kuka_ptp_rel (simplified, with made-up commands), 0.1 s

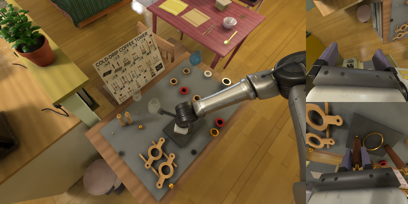R joints 85 38 -129 114 -115 55 -153, 393 -190 148, 0 0 -100, 86 -51 0, 23. L joints 22 112 -8 115 115 -95 21, 331 498 570, 0 0 -100, 0 -100 0, 94. Torso joints 750. Base. Head -15 63. Camera 221 -16 839, 43 -11 -89, -25 -97 0

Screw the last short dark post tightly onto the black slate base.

R: PTP_REL {A1 -0.47, A2 -0.19, A3 -0.04, A4 -0.51, A5 -0.28, A6 -0.25, A7 -0.01}
R: GRIP(15.5)
